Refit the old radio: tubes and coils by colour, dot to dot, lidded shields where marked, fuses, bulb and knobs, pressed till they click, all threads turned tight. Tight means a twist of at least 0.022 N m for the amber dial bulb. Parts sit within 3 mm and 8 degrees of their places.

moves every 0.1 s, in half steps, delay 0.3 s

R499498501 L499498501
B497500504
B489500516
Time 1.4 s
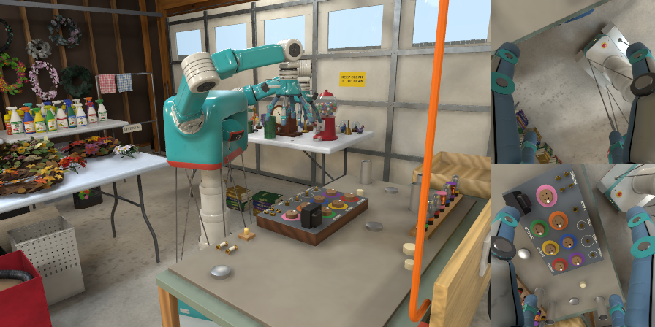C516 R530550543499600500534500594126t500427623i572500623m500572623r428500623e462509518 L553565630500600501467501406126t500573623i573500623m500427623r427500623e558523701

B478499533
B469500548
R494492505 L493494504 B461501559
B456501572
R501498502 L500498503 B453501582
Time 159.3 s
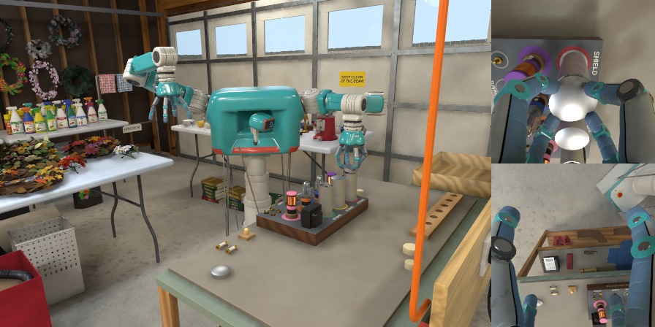C516 R424550582499600501600501496126t500427623i572500623m500572623r428500623e381509638 L585595555500600500600500506040t500524621i527500622m500471622r472500622e624548615

L500512503
L501510502
L500508500
L500504500
hold
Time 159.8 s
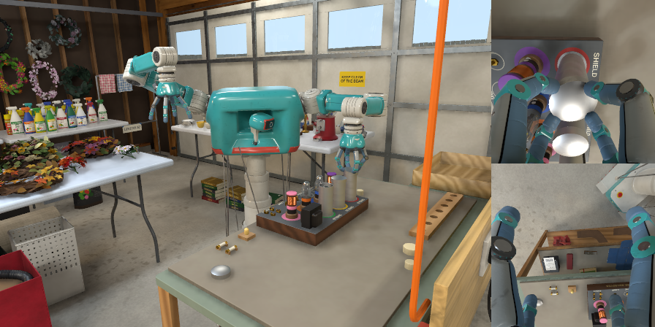C516 R424550582499600501600501496126t500427623i572500623m500572623r428500623e381509638 L585598555500600500600500506040t500524621i527500622m500471622r472500622e624549615

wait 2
L500504503
hold
L502502499
L500500497
hold
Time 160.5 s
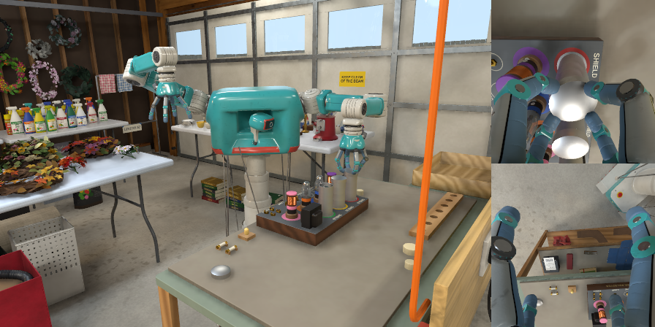C516 R424550582499600501600501496126t500427623i572500623m500572623r428500623e381509638 L585598555500600500600500506040t500524621i527500622m500471622r472500622e624549615

L498498501
L498498504
hold
L501498504
L502498503
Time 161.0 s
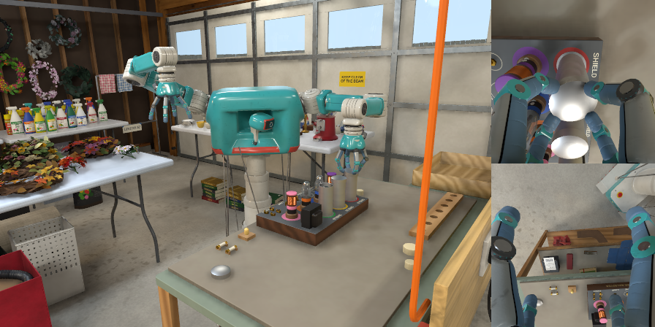C516 R424550582499600501600501496126t500427623i572500623m500572623r428500623e381509638 L585598554500600500600500506040t500524621i527500622m500471622r472500622e624549615

L501500502500500500500
L500502500
hold
L501504502
hold
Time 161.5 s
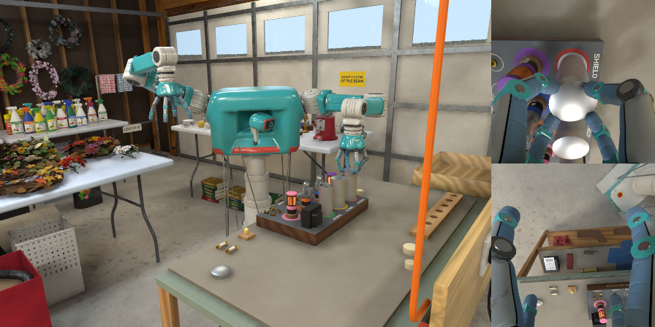C516 R424550582499600501600501496126t500427623i572500623m500572623r428500623e381509638 L585598555500600500600500506040t500524621i527500622m500471622r472500622e624549616

L502502499
L502500499
hold
L501502502
L501504502
L501506502
hold
L502502499
hold
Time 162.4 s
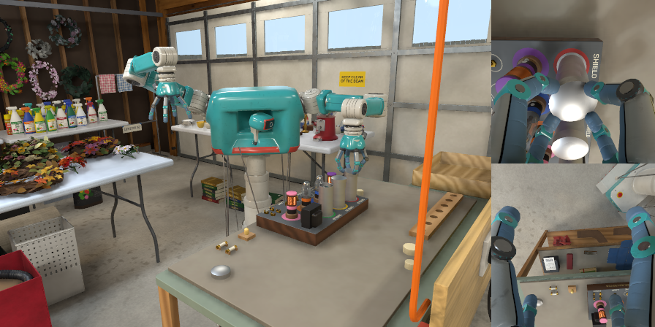C516 R424550582499600501600501496126t500427623i572500623m500572623r428500623e381509638 L585598555500600500600500505040t500524621i527500622m500471622r472500622e624549616

hold
L500504503
L500506503
hold
L498506501
L496504501
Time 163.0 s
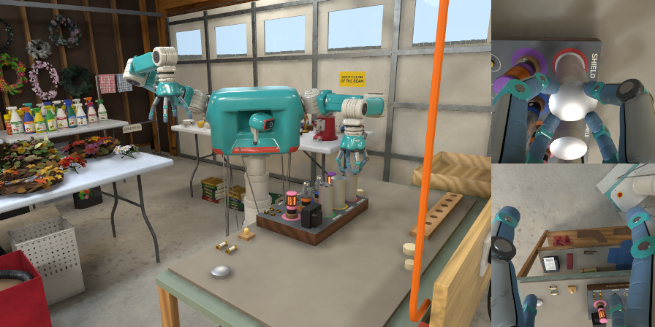C516 R424550582499600501600501496126t500427623i572500623m500572623r428500623e381509638 L586598554501600499600500506040t500524621i527500622m500471622r472500622e624549615

L497502502
L500504503
hold
L500506503
hold
L497504502
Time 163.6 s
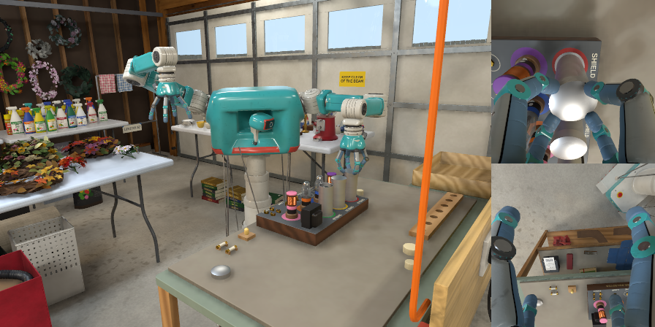C516 R424550582499600501600501496126t500427623i572500623m500572623r428500623e381509638 L585598554501600499600499506040t500524621i527500622m500471622r472500622e624549615

L495502504
L497502502
L500504503
Lt500478488i465500480m499537479r535500478
L500506503
hold
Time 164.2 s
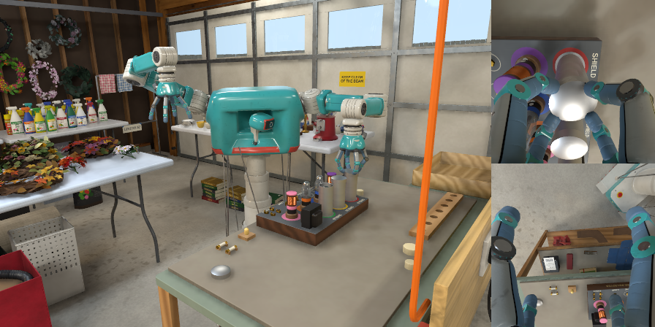C516 R424550582499600501600501496126t500427623i572500623m500572623r428500623e381509638 L585598554501600499600499506040t500524621i527500622m500471622r472500622e624549615

L495504504
L498502504
L500504503
hold
L500506503
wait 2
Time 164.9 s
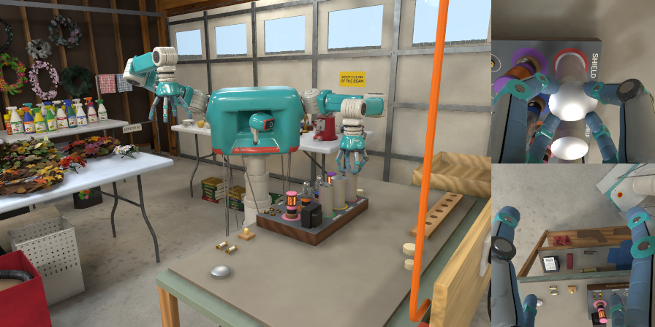C516 R424550582499600501600501496126t500427623i572500623m500572623r428500623e381509638 L585598554501600499600499506040t500524621i527500622m500471622r472500622e624549616

L496504505
L498502504
L500504503
hold
L500506503
hold
L498504504
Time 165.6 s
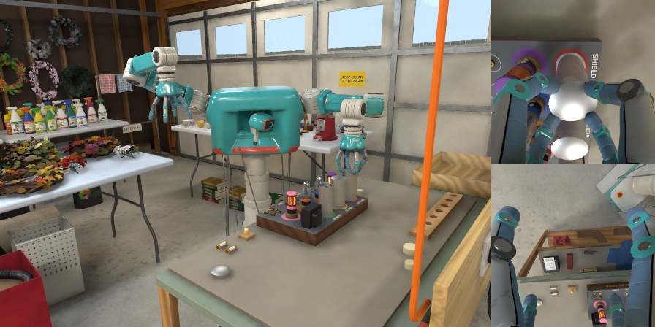C516 R424550582499600501600501496126t500427623i572500623m500572623r428500623e381509638 L585598555501600499600499506040t500524621i527500622m500471622r472500622e624549616

L499502506
L498502507
hold
L501500504
hold
L500498503
L500498500
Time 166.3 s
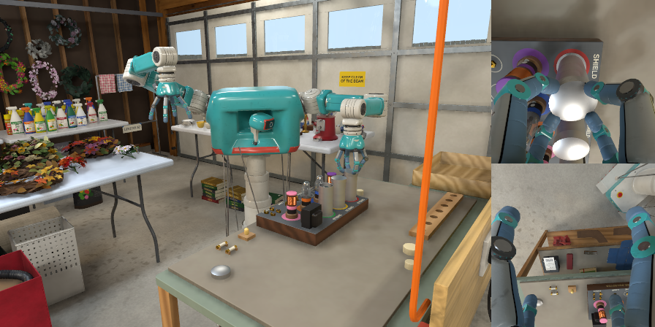C516 R424550582499600501600501496126t500427623i572500623m500572623r428500623e381509638 L585598555501600499600499506040t500524621i527500622m500471622r472500622e625549616

L500500500
L500502503
L498504504
L500504503
hold
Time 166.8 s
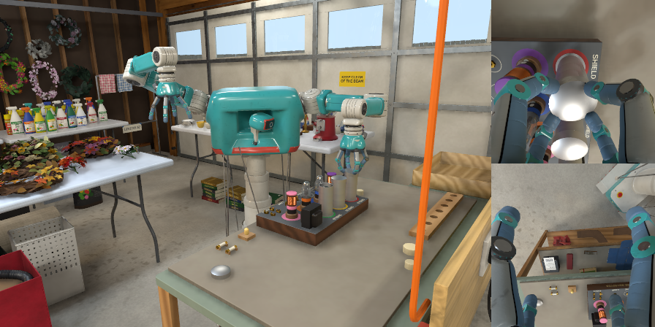C516 R424550582499600501600501496126t500427623i572500623m500572623r428500623e381509638 L586598555501600499600499506040t500524621i527500622m500471622r472500622e625549616

L503502500m499537479
L502500499m499537479
Lm499536479
L500498500m499536479
L499498498m499536479
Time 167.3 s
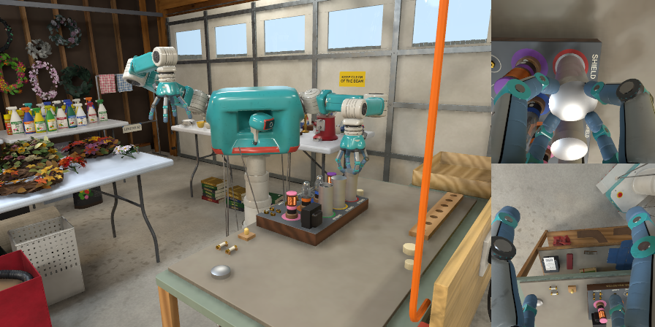C516 R424550582499600501600501496126t500427623i572500623m500572623r428500623e381509638 L586598555501600499600499506040t500524621i527500622m500471622r472500622e625549616

L497500500m499536479
L496498501m499536479
Lm499536479
L500500500m499536479
L500502500m499536479
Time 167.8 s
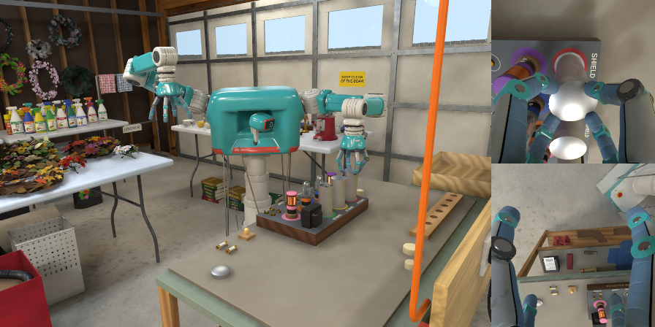C516 R424550582499600501600501496126t500427623i572500623m500572623r428500623e381509638 L585598554501600500600499506040t500524621i527500622m500471622r472500622e624549615

L498504501m499536479
L500504503m499536479
L500504503m499536479
L498502501m499536479
L494500499m499536479
